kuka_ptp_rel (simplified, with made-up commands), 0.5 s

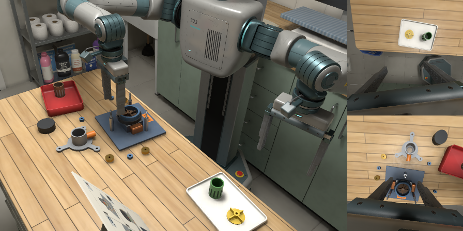R joints 103 18 -89 93 -78 95 -87, 596 -25 122, 1 -1 -100, -30 -95 0, 86. L joints 112 75 -90 102 101 -110 29, 500 519 168, 0 -1 -100, 0 -100 1, 128. Torso joints 618. Camera 1188 658 777, -63 -47 -62, -63 78 5

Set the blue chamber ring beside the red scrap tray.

R: PTP_REL {A1 -0.16, A2 -0.21, A3 0.48, A4 5.11, A5 0.31, A6 -0.79, A7 5.28}
